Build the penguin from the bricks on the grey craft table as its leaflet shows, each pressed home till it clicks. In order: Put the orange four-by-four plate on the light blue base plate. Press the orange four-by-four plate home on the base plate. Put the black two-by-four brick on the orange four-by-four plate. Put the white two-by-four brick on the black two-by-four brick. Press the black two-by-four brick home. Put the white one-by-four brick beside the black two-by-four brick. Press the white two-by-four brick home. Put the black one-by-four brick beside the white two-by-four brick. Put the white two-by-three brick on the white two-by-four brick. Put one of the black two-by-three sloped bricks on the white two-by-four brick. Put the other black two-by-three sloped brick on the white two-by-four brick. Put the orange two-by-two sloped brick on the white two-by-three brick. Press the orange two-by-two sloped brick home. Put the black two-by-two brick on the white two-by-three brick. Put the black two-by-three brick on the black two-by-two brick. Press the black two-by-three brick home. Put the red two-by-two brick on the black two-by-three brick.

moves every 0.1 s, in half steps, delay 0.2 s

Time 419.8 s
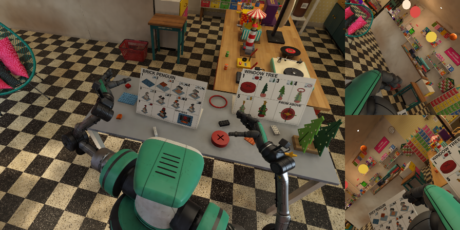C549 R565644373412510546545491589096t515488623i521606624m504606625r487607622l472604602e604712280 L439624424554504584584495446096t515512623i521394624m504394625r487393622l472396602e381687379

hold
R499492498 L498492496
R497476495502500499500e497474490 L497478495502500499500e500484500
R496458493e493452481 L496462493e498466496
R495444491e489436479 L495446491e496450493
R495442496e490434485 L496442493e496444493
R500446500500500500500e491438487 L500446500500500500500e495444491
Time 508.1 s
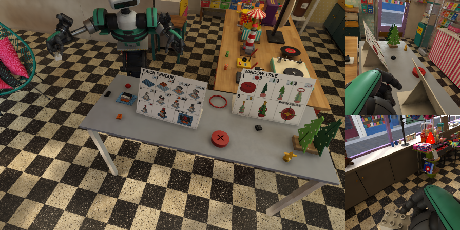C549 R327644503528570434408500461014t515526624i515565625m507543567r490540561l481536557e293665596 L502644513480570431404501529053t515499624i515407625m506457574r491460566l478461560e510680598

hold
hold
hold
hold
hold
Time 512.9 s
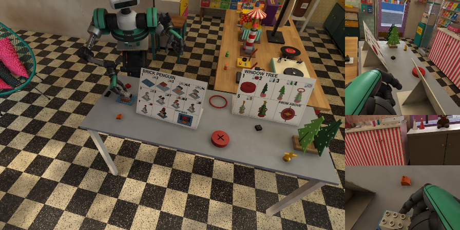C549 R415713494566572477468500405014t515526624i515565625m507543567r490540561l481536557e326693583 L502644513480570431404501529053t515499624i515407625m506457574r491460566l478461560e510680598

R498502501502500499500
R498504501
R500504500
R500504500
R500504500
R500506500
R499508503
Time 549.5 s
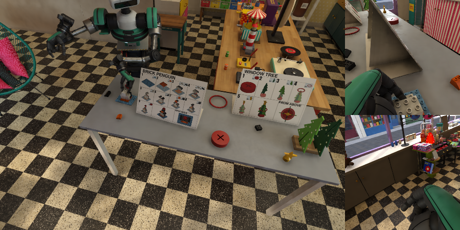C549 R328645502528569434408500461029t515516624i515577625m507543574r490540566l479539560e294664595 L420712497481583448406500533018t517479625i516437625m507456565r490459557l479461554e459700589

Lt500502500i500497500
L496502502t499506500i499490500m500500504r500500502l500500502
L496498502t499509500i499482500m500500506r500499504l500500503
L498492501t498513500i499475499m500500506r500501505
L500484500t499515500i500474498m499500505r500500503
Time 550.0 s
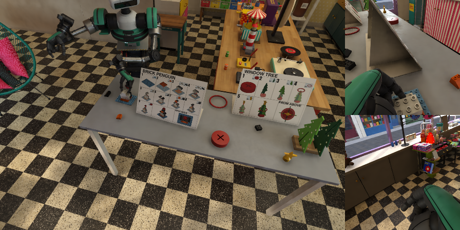C549 R328644502528569434408500461029t515516624i515577625m507543574r490540566l479539560e294664595 L419712497481584449406500533029t516485624i515426625m507456568r490459559l479461555e459700589

L500472500t499516500i500484500r500500502l500500502
L501464502t500511500m500500502r500500502
L508456507i500500501r500500502e511488490
L522452516500502500500m500500501r500500502l501500502e523492492
L548458536r500500502e547510507
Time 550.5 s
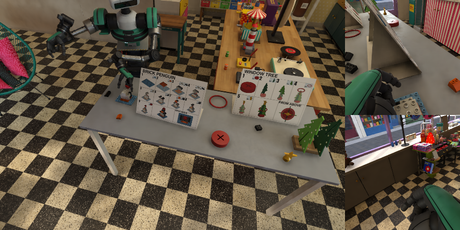C549 R328645502528569434408500461029t515516624i515577625m507543574r490540566l479539560e294664595 L419704498481584449406500533061t515505624i515401625m506457574r490460564l478461558e459697587

L572468555500504500500e567524524
L584482566500506500500e579532538
L588488569500506500500e582532545
L588496569502506499500e581530550
L589500566502506499500e582524557
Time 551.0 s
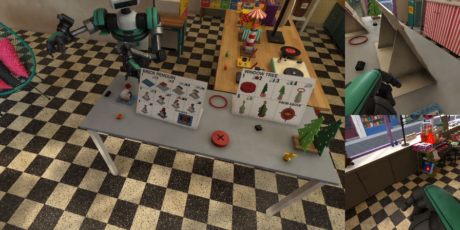C549 R328644502528569434408500461029t515516624i515577625m507543574r490540566l479539560e294664595 L436696512479583449407500537061t515505624i515402625m506457574r490460566l479461560e476703594

L591500563502508499500
L597500555502508499500
L601500546502508499500
L605500537502506499500e578496576
L609500522502506499500e574488576
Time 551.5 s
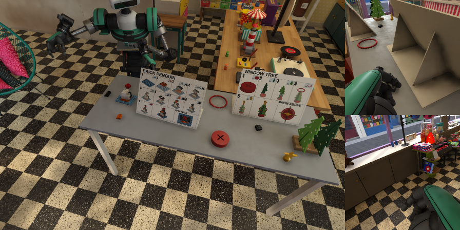C549 R328644502528569434408500461029t515516624i515577625m507543574r490540566l479539560e294664595 L461696527476584451410500544061t515505624i515402625m506457574r490460566l479461560e497707611

L609500511501508497500e565484572
L611500496499508498500e553482563
L610500485500506500500
L609502475500506500500
L607506471499506498500
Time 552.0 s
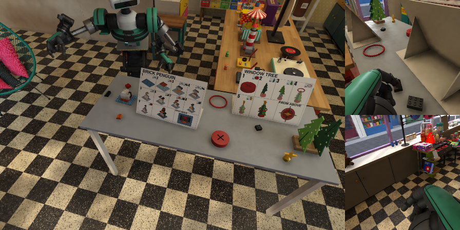C549 R328644502528569434408500461029t515516624i515577625m507543574r490540566l479539560e294664595 L489696528473584453413500550061t515505624i515402625m506457574r490460566l479461560e512703627

L604516470499506498500
L600528470499504498500
L577546475499504498500
L552558484
L528556492
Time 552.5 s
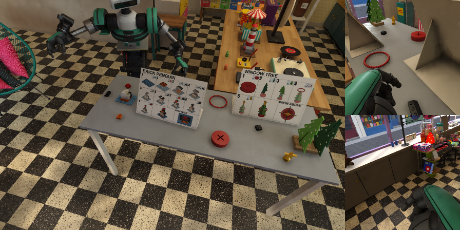C549 R328644502528569434408500461029t515516624i515577625m507543574r490540566l479539560e294664595 L514701521471584455417501555061t515505624i515402625m506457574r490460566l479461560e516701633

L510542497500500500500e498504513
L500524500
hold
hold
hold
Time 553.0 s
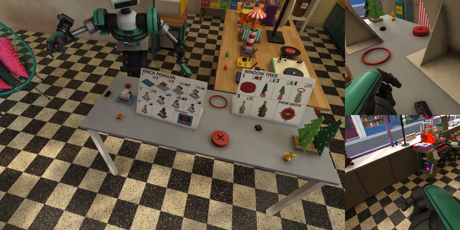C549 R328645502528569434408500461029t515516624i515577625m507543574r490540566l479539560e294664595 L518710520470584455417501556061t515505624i515402625m506457574r490460566l479461560e516702636

L494512492t500497500i500504500
L490524485t500495500i500506500
L486536478t500495500i500506500
L483542475499500498500t500495500i500506500
L483540477t500495500i500506500
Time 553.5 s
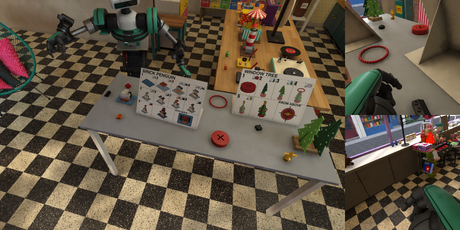C549 R328645502528569434408500461029t515516624i515577625m507543574r490540566l479539560e294664595 L516715517470584455417500556053t515500624i515408625m506457574r490460566l479461560e514703634

L486534482t500495500i500506500
L491524487500500500500t500495500i500506500
L494516492t500496500i500506500
L497506495t500496500i500506500
Lt500496500i500506500
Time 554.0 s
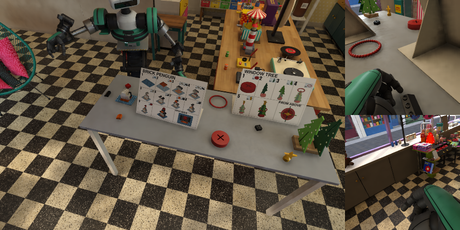C549 R328645502528569434408500461029t515516624i515577625m507543574r490540566l479539560e294664595 L513723512471584455417501556041t515493624i515417625m506457574r490460566l479461560e510706631

Lt500496500i500505500
Lt500496500i500505500
Lt500496500i500504500
Lt500496500i500504500
Lt500496500i500504500
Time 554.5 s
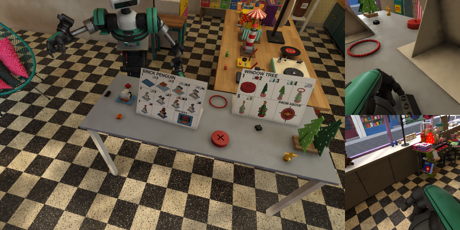C549 R328645502528569434408500461029t515516624i515577625m507543574r490540566l479539560e294664595 L513723512471584455417501556032t515487624i515425625m506457574r490460566l479461560e510706631

Lt500499500i500501500
Lt501487499i502512498m500500498r500500499l500499498
Lt502474495i503525493m500500497r500500497l500500497
Lt502466491i504532489m500500497l501500497
Lm500500497r500500497l501500497
Lt503465490i505534488m500500497r500500497
Lm500500497l500500498
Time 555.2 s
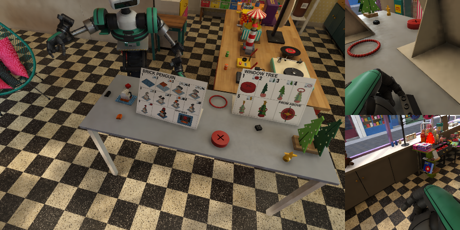C549 R328645502528569434408500461029t515516624i515577625m507543574r490540566l479539560e294664595 L513723512471584455417501556027t515484624i515427625m506457571r490460563l479461557e510706631

Lm500500497r500500498l502502500
hold
hold
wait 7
L501482502
L501466502
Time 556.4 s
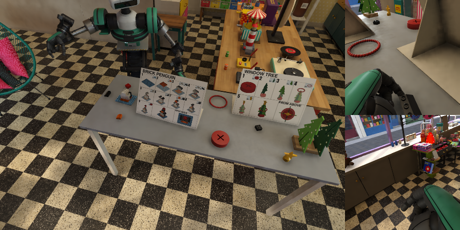C549 R328645502528569434408500461029t515516624i515577625m507543574r490540566l479539560e294664595 L513723512471584455417501556026t515483625i515427625m506456567r490460560l480463555e510706631

L500460500
L497466499
L500478500
hold
L500498500
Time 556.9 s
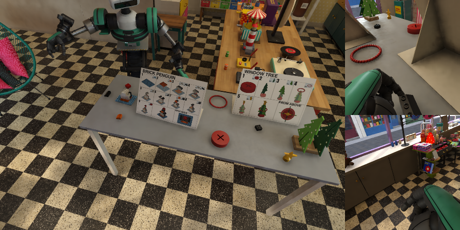C549 R328645502528569434408500461029t515516624i515577625m507543574r490540566l479539560e294664595 L513715512471585455417501556026t515483625i515427625m506456567r490460560l480463555e511705629

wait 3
B500499501
B500495504
B500490509
B501484514
B501479518
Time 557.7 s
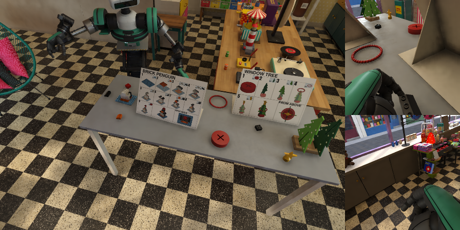C549 R329644500529569434409500459029t515516624i515577625m507543574r490540566l479539560e293664594 L513716514472584455416501554026t515483625i515427625m506456567r490460560l480463555e510705630

B501473522
B501468527
B502463532
B502459536
B502454540
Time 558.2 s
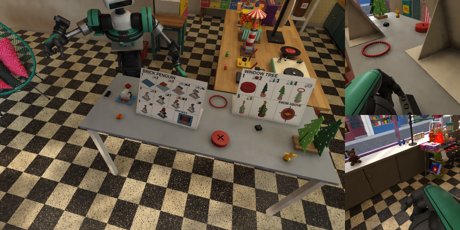C549 R328644493535569437412500452029t515516624i515577625m507543574r490540566l479539560e284664582 L511715522476584452412501547026t515483625i515427625m506456567r490460560l480463555e497705638

B503450543
B503446546
B503443549
B504439552
B505436554
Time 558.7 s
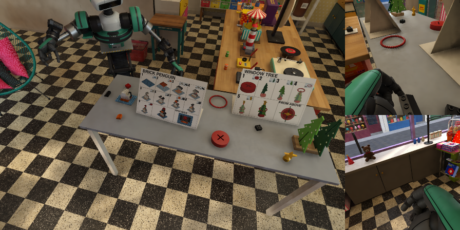C549 R329644478544569443421500438029t515516624i515577625m507543574r490540566l479539560e271664560 L505715536483584449405501532026t515483625i515427625m506456567r490460560l480463555e473705648

B505434557
B505433558
B505432559
B505431560
B505430561
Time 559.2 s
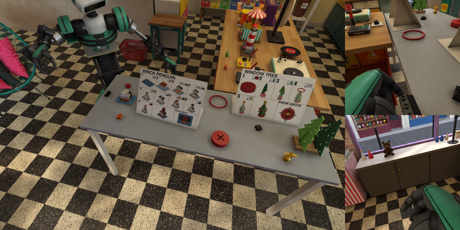C549 R334644458556569455437500422029t515516624i515577625m507543574r490540566l479539560e261664528 L492715554496584447401501510026t515483625i515427625m506456567r490460560l480463555e440705656

B505429561
B505430560
B505431559
B504432558
B504434557
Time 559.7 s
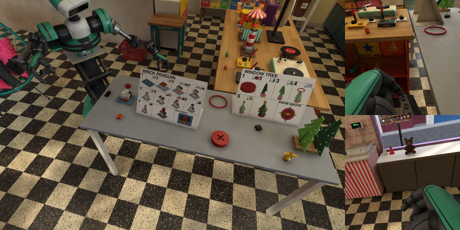C549 R343644441565569468456500410029t515516624i515577625m507543574r490540566l479539560e257664493 L477715569507584447401501488026t515483625i515427625m506456567r490460560l480463555e404705657

B504436555
B504438553
B504441550
B504445547
B503449544
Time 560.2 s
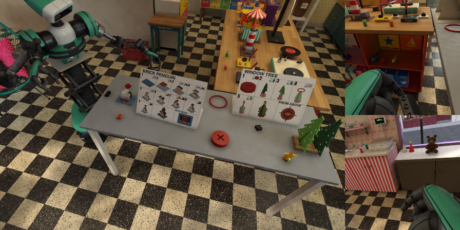C549 R353645428569569480472500404029t515516624i515577625m507543574r490540566l479539560e260664461 L462715578517584449404501471026t515483625i515427625m506456567r490460560l480463555e371705651

B502453541
B502457537
B502461533
B502466529
B501472525
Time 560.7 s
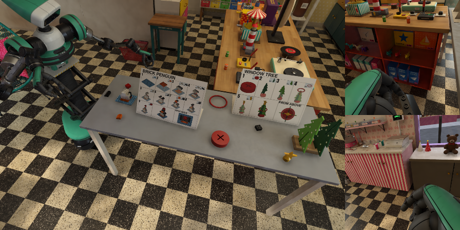C549 R363644420572569490486500401029t515516624i515577625m507543574r490540566l479539560e266664438 L449715583524584452410501457026t515483625i515427625m506456567r490460560l480463555e349705642

B501477520
B501482515
B500488510
B500494506
B500497503
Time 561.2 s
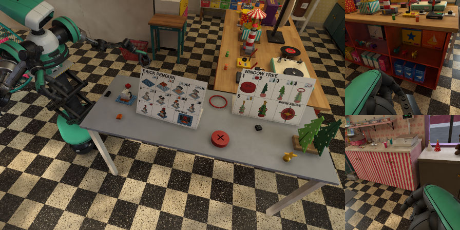C549 R369645416572569495493500400029t515516624i515577625m507543574r490540566l479539560e270664428 L443715585527585454413501451026t515483625i515427625m506456567r490460560l480463555e339705637

B500495504
B500490508
B501484513
B501479518
B501473523
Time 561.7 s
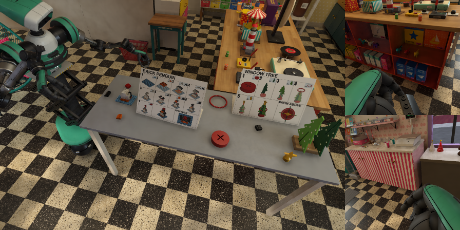C549 R371644415572569497496500400029t515516624i515577625m507543574r490540566l479539560e272664424 L441716586528584454414501449026t515483625i515427625m506456567r490460560l480463555e335705635

B501468527
B502463531
B502459535
B502454540
B503450543
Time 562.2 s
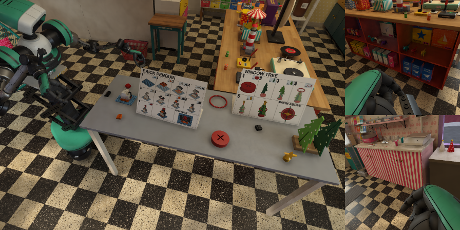C549 R379644410572569504506500400029t515516624i515577625m507543574r490540566l479539560e279664409 L431715588533584457420501441026t515483625i515427625m506456567r490460560l480463555e321704626

B503446546
B503443549
B504439552
B505437554
B505434556
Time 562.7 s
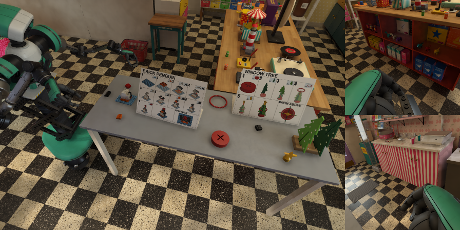C549 R395644404570569518525500403029t515516624i515577625m507543574r490540566l479539560e295664387 L412715589540584464432501426026t515483625i515427625m506456567r490460560l480463555e299705607

B504433557
B505431559
B505430560
B505429560
B505430560
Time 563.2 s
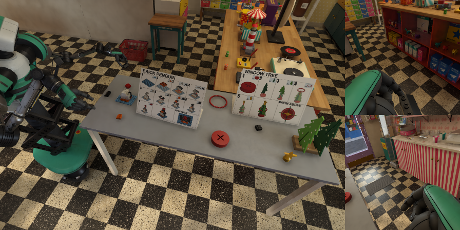C549 R414644401565569532545500411029t515516624i515577625m507543574r490540566l479539560e320664363 L392715585547584474450501414026t515483625i515427625m506456567r490460560l480463555e278704579

B505430560
B505431559
B505432558
B505434557
B504436555
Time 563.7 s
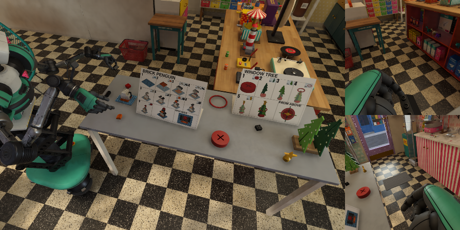C549 R432644401557569544561500421029t515516624i515577625m507543574r490540566l479539560e350664345 L375715578551584483467501406026t515483625i515427625m506456567r490460560l480463555e262705547

B504438553
B504441550
B503444547
B503448544
B503452541
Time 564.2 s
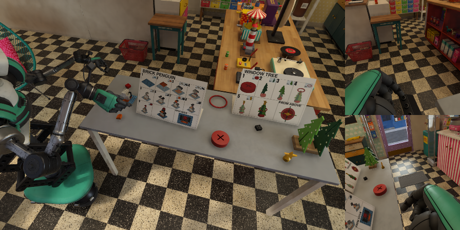C549 R449645405548569554575500434029t515516624i515577625m507543574r490540566l479539560e379664334 L360715568553584493486501401026t515483625i515427625m506456567r490460560l480463555e255705516

B502457537
B501461533
B502466529
B502471525
B501476521
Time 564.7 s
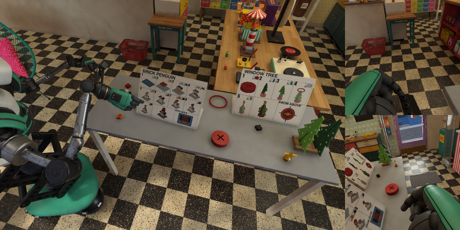C549 R460644410540569560583500444029t515516624i515577625m507543574r490540566l479539560e400664330 L350715559554584500499501400026t515483625i515427625m506456567r490460560l480463555e253705494

B500482516
B500488511
B500493506
hold
hold
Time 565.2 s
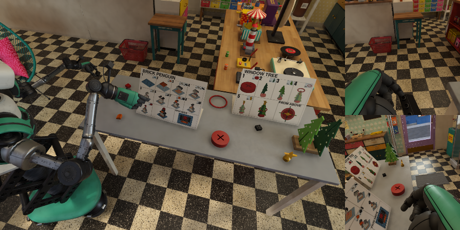C549 R464645412537569562586500449029t515516624i515577625m507543574r490540566l479539560e408664330 L346715555553584503504501400026t515483625i515427625m506456567r490460560l480463555e253705486

hold
hold
hold
L516494487500502500500
L532490474
L551484460500506500500
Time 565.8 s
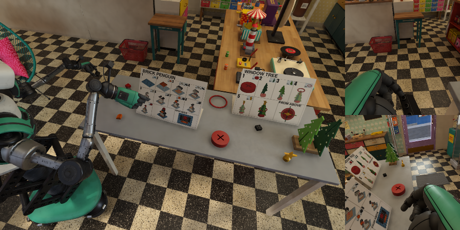C549 R464645413537569562586500449029t515516624i515577625m507543574r490540566l479539560e409664330 L347715555553584503504501400026t515483625i515427625m506456567r490460560l480463555e254705486

L563482449500508500500
L575478440500512500500
L581476435500514500500
L583474434500514500500
L582474432500514500500
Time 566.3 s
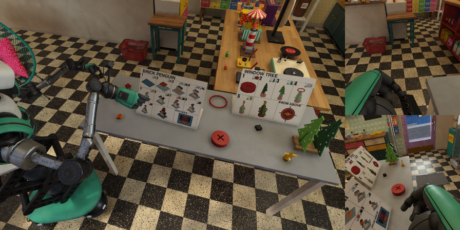C549 R464645413537569562586500449029t515516624i515577625m507543574r490540566l479539560e409664330 L362711543553585499497501400026t515483625i515427625m506456567r490460560l480463555e265706486

L581476435500516500500e560494502
L583476434500518500500e562490502
L581476435500518500500e564490498
L581474435499516498500e568488492
L583476434499516498500e569486489
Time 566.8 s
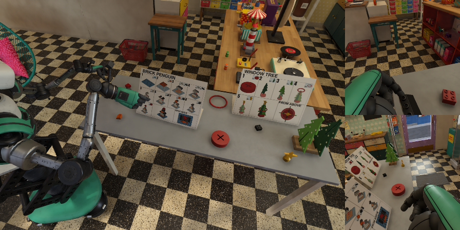C549 R464645413537569562586500449029t515516624i515577625m507543574r490540566l479539560e409664330 L384705525552585492483501402026t515483625i515427625m506456567r490460560l480463555e282705486

L583476434500516500500e570484486
L582480432500514500500e570482484
L580484433500512500500e567480481
L572494440500508500500
L562504450500506500500e543482487
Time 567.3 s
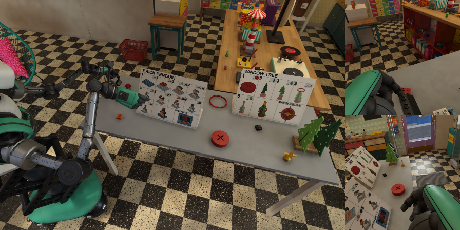C549 R464645413537569562586500449029t515516624i515577625m507543574r490540566l479539560e408664330 L405700508550585484470500405026t515483625i515427625m506456567r490460560l480463555e300700482

L541518467e518486500
L519526485e500496504
L504520495
hold
hold
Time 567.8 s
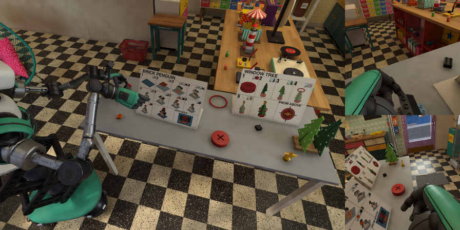C549 R464645413537569562586500449029t515516624i515577625m507543574r490540566l479539560e409664330 L417703499549585483466500406026t515483625i515427625m506457567r490460560l480463555e306698481

hold
L514508493501500497500e504492503
L529518487e509486504
L526524489501502497500e507492501
L511528494e499506498
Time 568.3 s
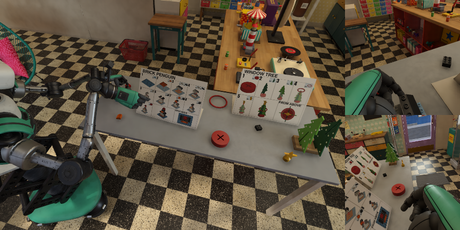C549 R464644413537569562586500449029t515516624i515577625m507543574r490540566l479539560e408664330 L421706497551584483466501406026t515483625i515427625m506456567r490460560l480463555e307696481

L502518499499500498500e495508498
hold
hold
hold
L497500499
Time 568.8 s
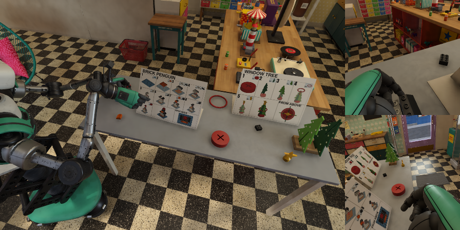C549 R464644413537569562586500449029t515516624i515577625m507543574r490540566l479539560e409664330 L421709497551584482466501406026t515483625i515427625m506456567r490460560l480463555e307697481

L496502500
L496502500
L497502499
L500504500
L500506500
L500508500
